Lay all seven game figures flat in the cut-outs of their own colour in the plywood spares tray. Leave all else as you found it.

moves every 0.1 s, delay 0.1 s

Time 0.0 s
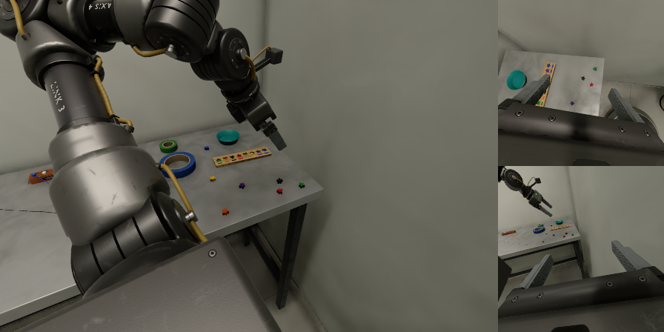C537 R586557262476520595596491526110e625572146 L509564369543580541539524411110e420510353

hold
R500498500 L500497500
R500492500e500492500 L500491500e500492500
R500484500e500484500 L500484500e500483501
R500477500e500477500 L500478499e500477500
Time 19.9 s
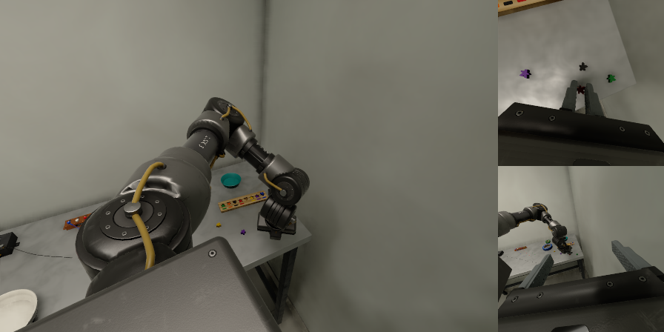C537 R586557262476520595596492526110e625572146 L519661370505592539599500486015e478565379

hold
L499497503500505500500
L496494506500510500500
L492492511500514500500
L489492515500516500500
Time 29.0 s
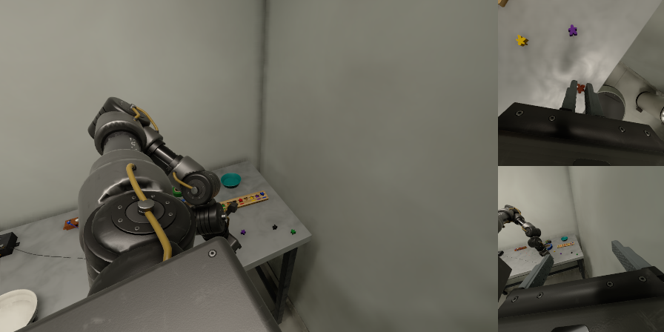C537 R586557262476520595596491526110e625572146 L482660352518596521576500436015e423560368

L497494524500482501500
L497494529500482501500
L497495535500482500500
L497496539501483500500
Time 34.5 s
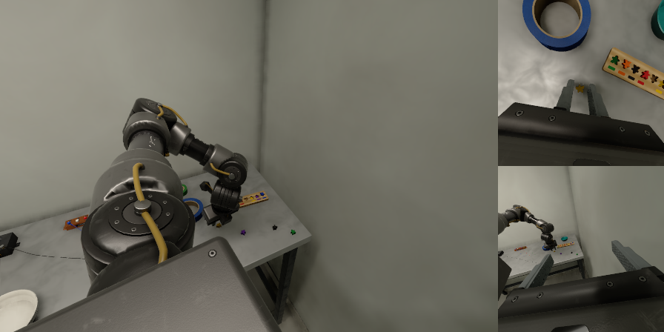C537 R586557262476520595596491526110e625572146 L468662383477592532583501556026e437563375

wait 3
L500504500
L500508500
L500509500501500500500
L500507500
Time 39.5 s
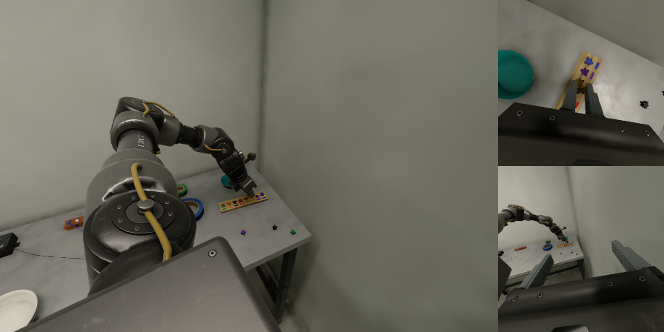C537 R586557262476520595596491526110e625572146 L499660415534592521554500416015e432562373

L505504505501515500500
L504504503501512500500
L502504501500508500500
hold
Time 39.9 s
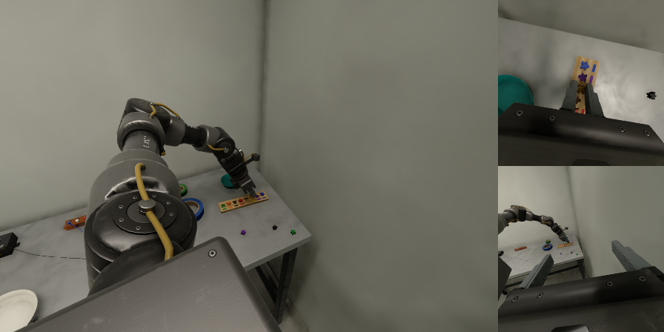C537 R586557262476520595596492526110e625572145 L501662417537592515537500407015e435563374

L500500500500501500500
hold
hold
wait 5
L499502499
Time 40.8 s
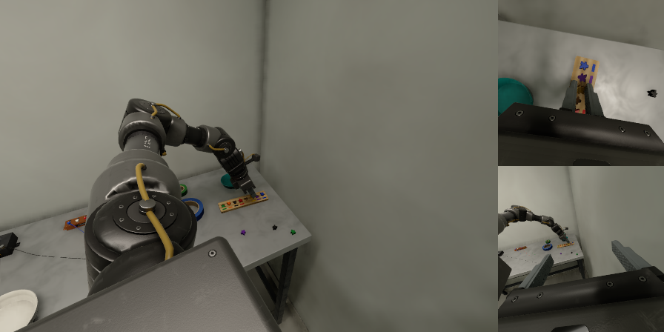C537 R586557262476520595596491526110e625572146 L501662417537592515537500407015e435563374

L499505499
L499505500
L500504500
L500503500
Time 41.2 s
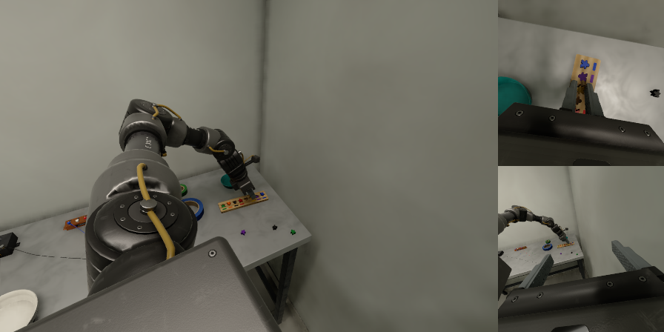C537 R586557262476520595596491526110e625572146 L501664416537592515537500407015e435563374

L500503500
hold
L500501500
hold
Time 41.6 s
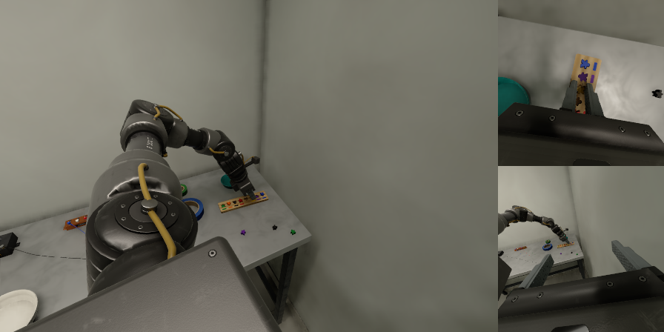C537 R586557262476520595596491526110e625572146 L501665416537592515537500407015e436564374

hold
L500500500500500500511
hold
hold
hold
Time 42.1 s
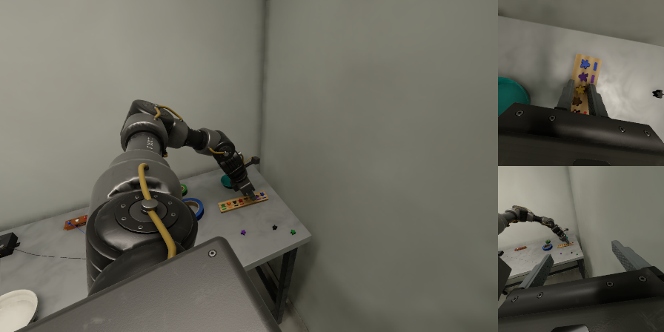C537 R586557262476520595596491526110e625572146 L501665417537592515537500407026e436564374

L500498500
L500493499
L501488499
L504487496500499500500
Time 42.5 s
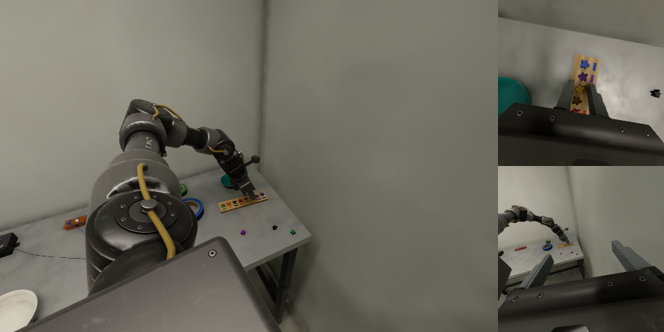C537 R586557262476520595596491526110e625572145 L501662416537591515537500407026e435563373

L508489491
L514491483500498500500
L521491476500498500500
L528493468500498501500
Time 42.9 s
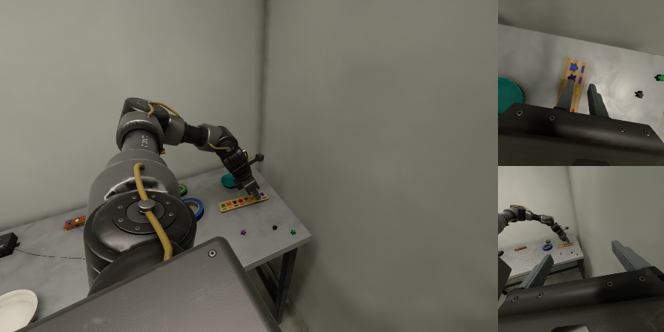C537 R586557262476520595596491526110e625572146 L507658410537592516540500408026e434562373

L533494462500498500500
L536497459499497500500
L535501459
L535504460500498500500
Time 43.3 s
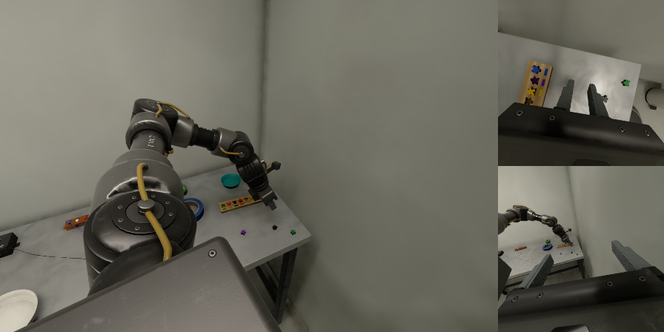C537 R586557262476520595596491526110e625572146 L521657393536592517543500410026e442564376

L534507460500498500500e534506508
L529508466500498500500e534507506
L523508474500498500500
L514510482
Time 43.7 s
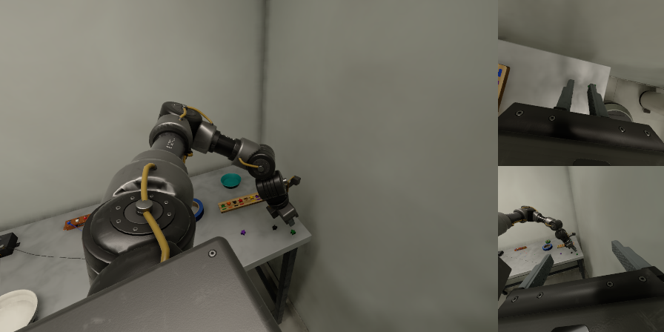C537 R586557262476520595596492526110e625572146 L535660377535592518546500411026e455567379

L508508490500499500500
L503505496
hold
hold
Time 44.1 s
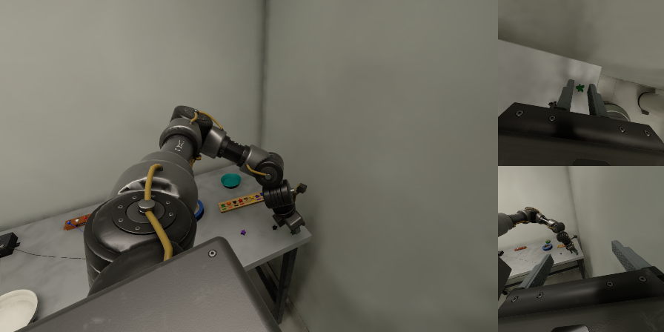C537 R586557262476520595596491526110e625572146 L536662376535592519546500411026e459569379

hold
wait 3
L500504500
L501509500500501500500
L501509499
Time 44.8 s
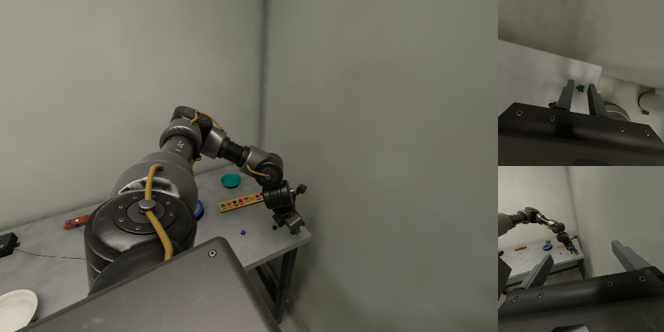C537 R586557262476520595596491526110e625572146 L537665376535592518546500411026e459570379

L500506499
L499503500
hold
hold
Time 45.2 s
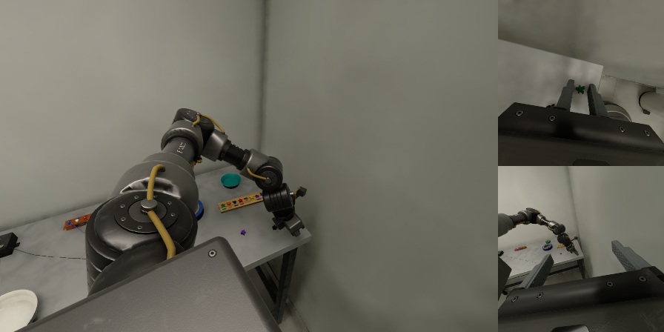C537 R586557262476520595596491526110e625572146 L537666376535592518546500411026e459571379

L500500500
L500500500500500500487
hold
hold
hold
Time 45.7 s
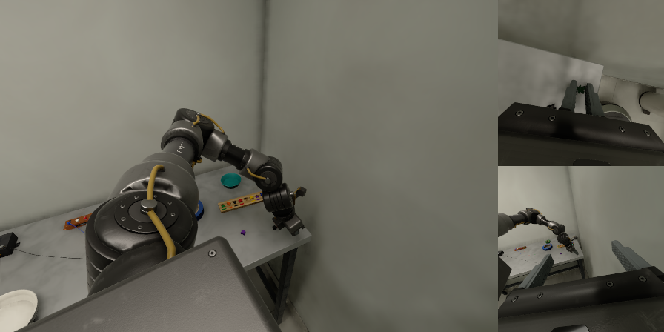C537 R586557262476520595596491526110e625572146 L537666376535592518546500411015e459571378

hold
L500496500
L500493500
L500490500
L500489500
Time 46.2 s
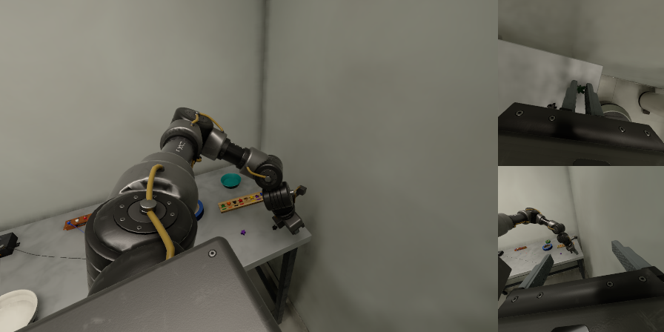C537 R586557262476520595596491526110e625572146 L536663376536592518546500411015e459570379

L500492500
hold
hold
hold
L493496503
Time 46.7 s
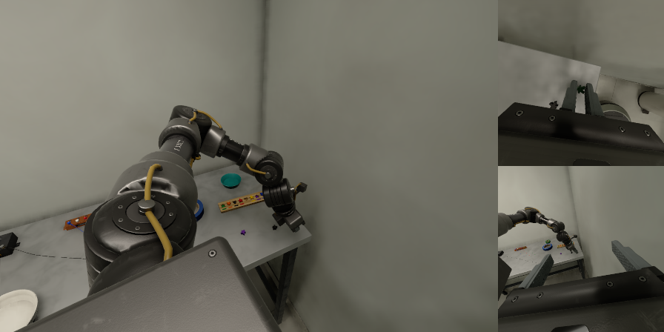C537 R586557262476520595596492526110e625572146 L536661376535592518546500411015e458569379

L484491507500501500500
L470489514500502500500
L459491519
L454494522500502500500
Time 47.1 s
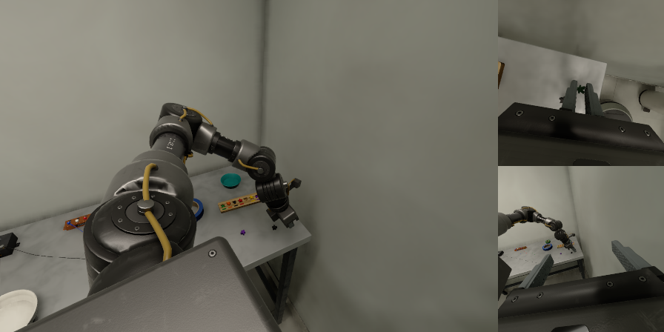C537 R586557262476520595596492526110e625572146 L525657381536592518544500410015e445565377

L454496522
L454497522500502500500
L453499522
L455500522500502500500
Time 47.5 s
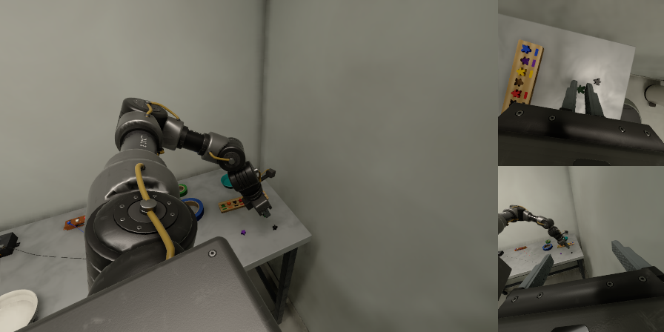C537 R586557262476520595596492526110e625572145 L507656389536592517542500409015e427560370

L454502522
L454504522500502500500
L453506522
Re500500500 L459508520500502500500e484497490
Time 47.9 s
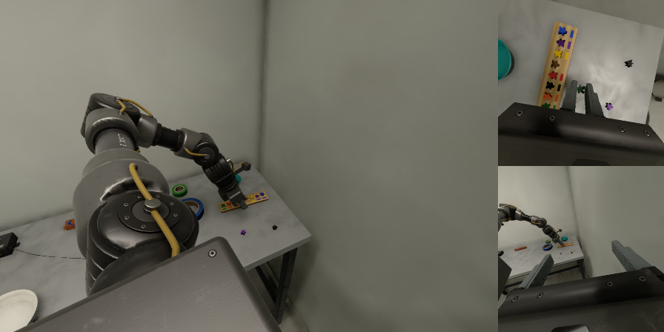C537 R586557262476520595596491526110e625572146 L487657399536592516539500408015e417556365

L464509517
L476508512
L484508506
L494505503
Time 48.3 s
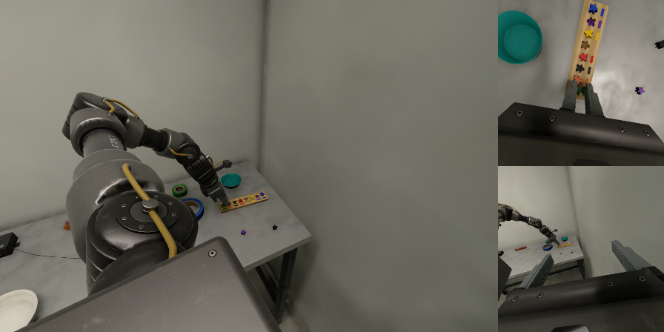C537 R586557262476520595596491526110e625572145 L473662405537592515538500407015e414556363

hold
hold
hold
hold
L500500500500501500500
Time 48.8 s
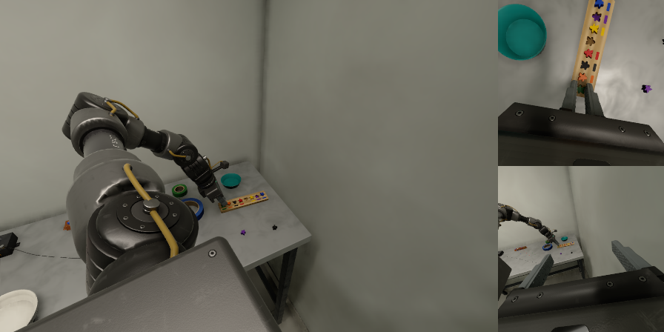C537 R586557262476520595596491526110e625572146 L473662406537592515538500407015e414556363

hold
hold
hold
L500501499
L500503499
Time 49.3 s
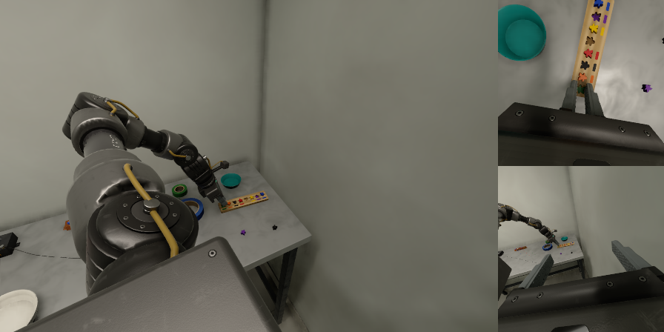C537 R586557262476520595596491526110e625572146 L473662406537592515537500407015e414556363

L500505499
L500504499
L500503500
L500503500
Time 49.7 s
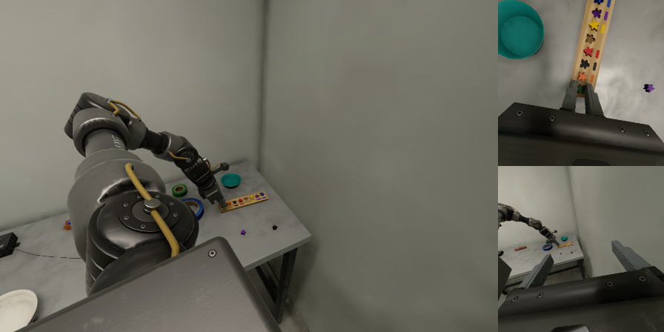C537 R586557262476520595596491526110e625572146 L473664405537592515537500407015e415556363

hold
hold
hold
L500500500500501500511
hold
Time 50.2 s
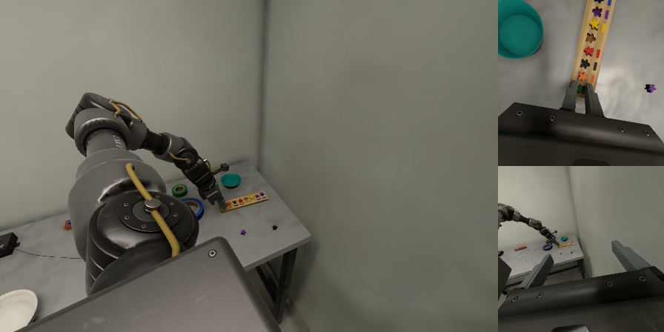C537 R586557262476520595596491526110e625572146 L473665405537592515537500407015e415556364

hold
hold
L500496500
L500490500
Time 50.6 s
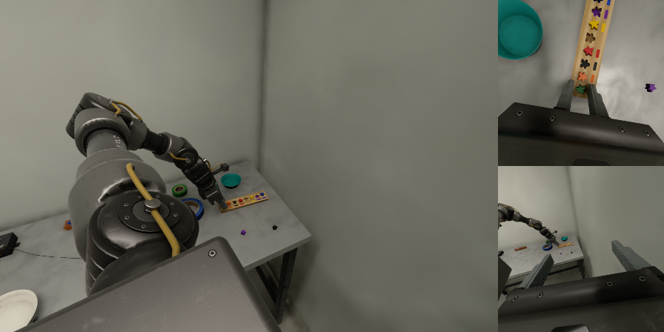C537 R586557262476520595596492526110e625572146 L473664405537592514536500407026e415556363

L501487498500502500500
L503488495500506500500
L507490490500510500500
L511491484500514500500
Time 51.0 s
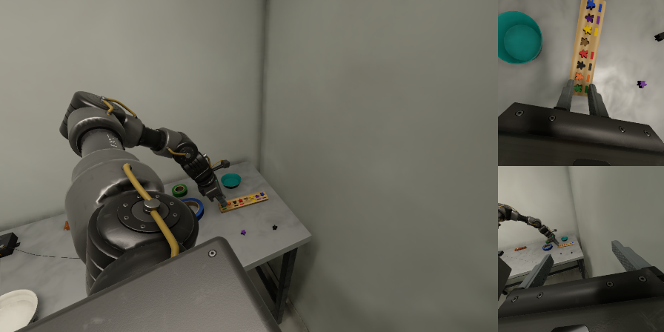C537 R586557262476520595596491526110e625572146 L475659402538592511526500403026e413555362

L515492478500516500500
L518493472500517500500
L520496469500517500500
L520499469499517500500
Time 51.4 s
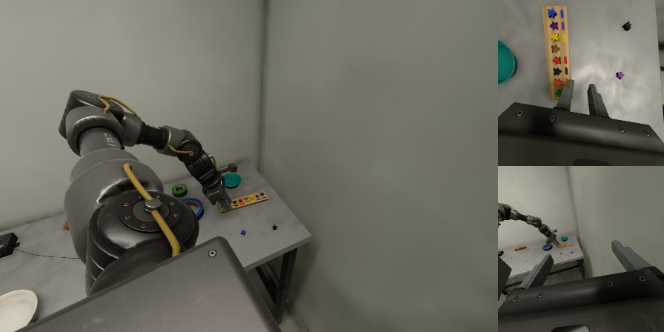C537 R586557262476520595596491526110e625572146 L482656392540592502504501400026e413554362

L520502469499517500500
L520505469500516500500
L519508472500516500500
L515509477499515500500
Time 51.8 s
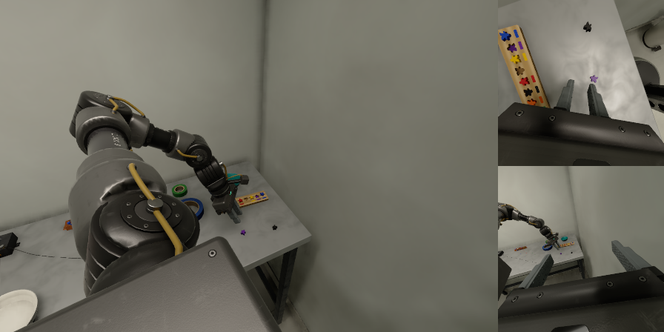C537 R586557262476520595596491526110e625572146 L490658379539592492479501402026e418556365

L511509483499512500500
L506509489500509500500
L503507494500505500500
L501503498500502500500
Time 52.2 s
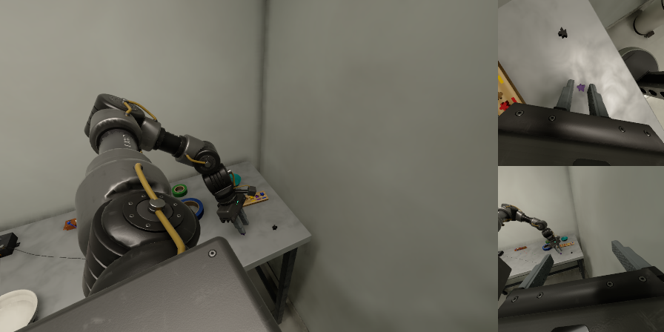C537 R586557262476520595596491526110e625572146 L493662374537592487466500406026e422558368

L500500499
hold
hold
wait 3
L500504500
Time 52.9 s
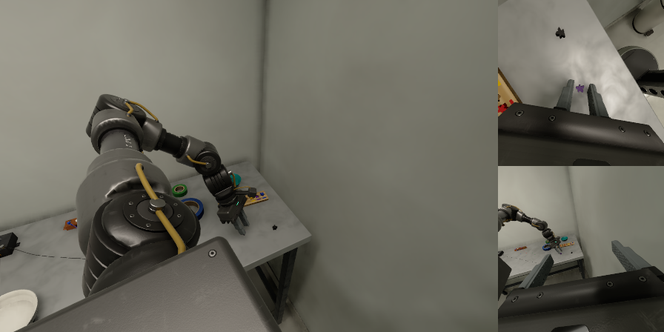C537 R586557262476520595596491526110e625572146 L493662374537592487466500406026e422558368

L500509500500501500500
L500510500
L500507500
L500503500
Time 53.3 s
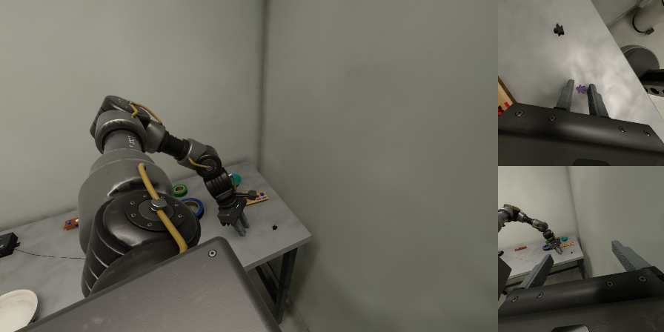C537 R586557262476520595596492526110e625572145 L493666374537592486465500406026e424560369

hold
hold
L500500500500500500487
L500500500
hold
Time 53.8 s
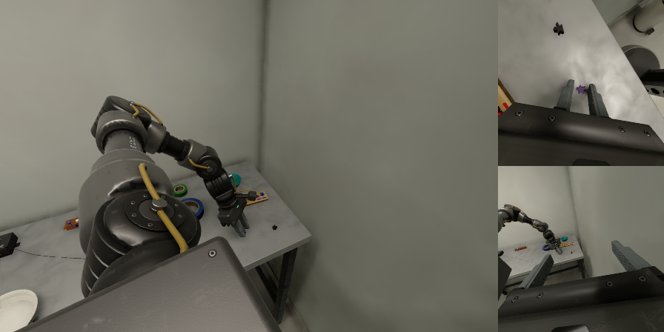C537 R586557262476520595596491526110e625572146 L493666374537592486465500406025e424560369

hold
L500498500
L500495500
L500491500
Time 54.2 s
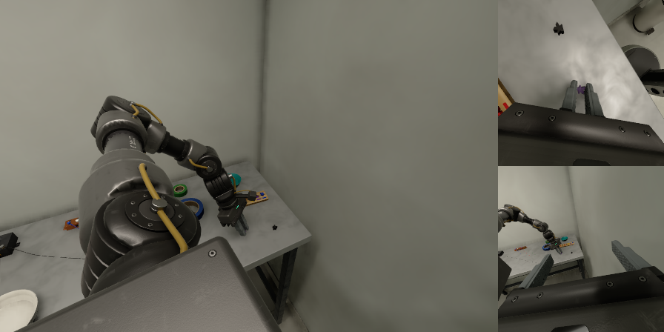C537 R586557262476520595596491526110e625572146 L493665374537592486465500406015e423559369

L500488499
L500490499
hold
hold
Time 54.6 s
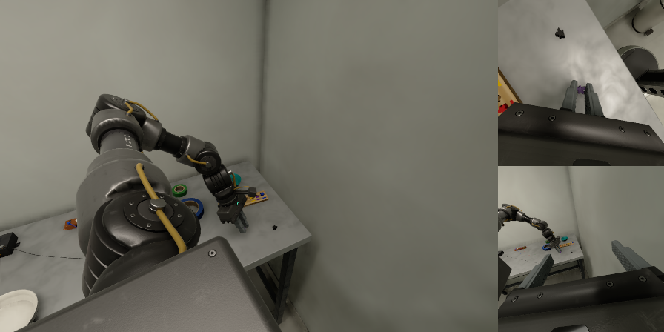C537 R586557262476520595596491526110e625572146 L493661374537592486465500406015e422558368

hold
L502496505500496500500
L504492511500491500500
L506490519500487500500
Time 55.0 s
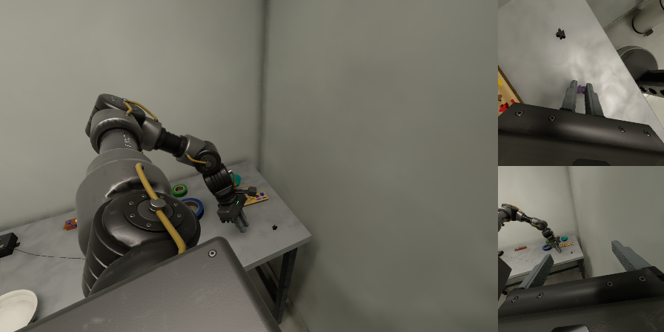C537 R586557262476520595596492526110e625572145 L494660375537592488469500405015e421558367

L508491527500485500500
L510493535500484500500
L513494541500483500500
L513497544500483500500
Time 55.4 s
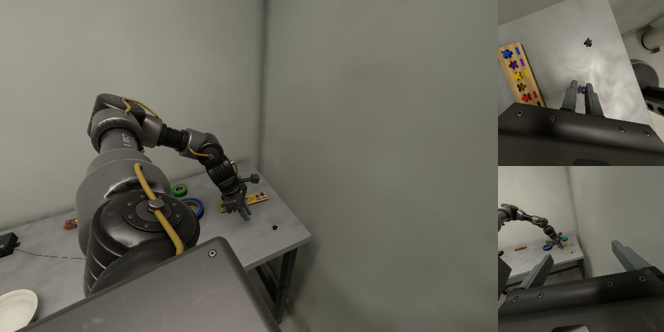C537 R586557262476520595596491526110e625572146 L498657388539592496491500400015e424559369

L513500544500483500500
L513504544501483500500
L513506542501484500500
L511508536501484500500e523506510
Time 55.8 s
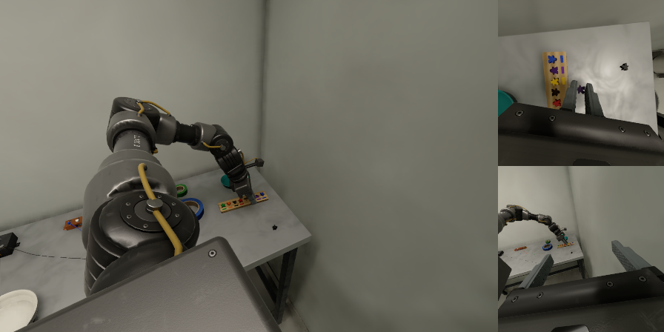C537 R586557262476520595596491526110e625572146 L504658409539592507519499402015e433562373

L508509529501486500500
L506508520501489500500
L502509510500493501500
L501505504
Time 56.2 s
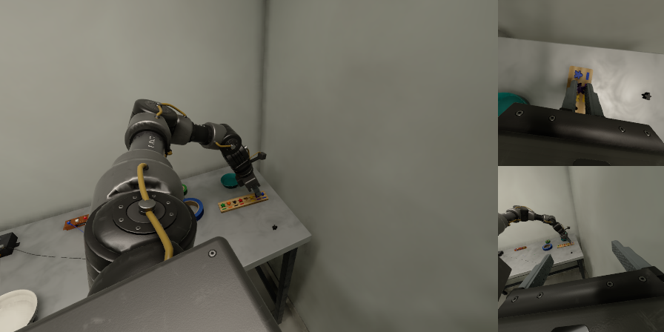C537 R586557262476520595596492526110e625572146 L506661418537592513534500406015e440564375

L500501501501499500500
hold
hold
hold
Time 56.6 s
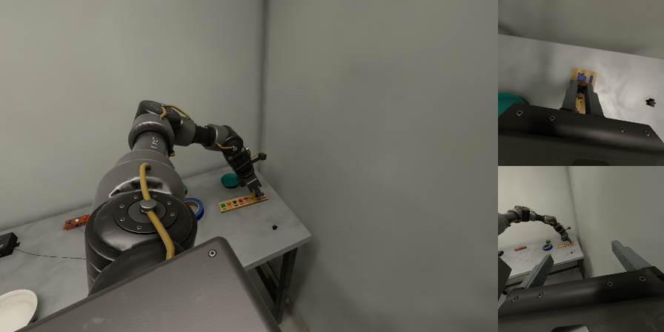C537 R586557262476520595596491526110e625572146 L506662419537592514536500407015e440564375

hold
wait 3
L499502500
L499504500
L500505500
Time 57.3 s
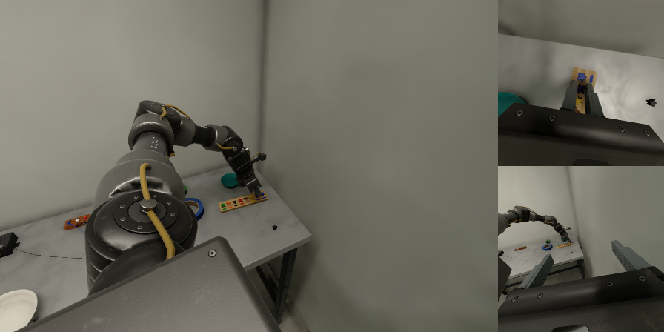C537 R586557262476520595596491526110e625572146 L506663419537592514536500407015e440565375

L500504500
L500504500
L500503500
hold
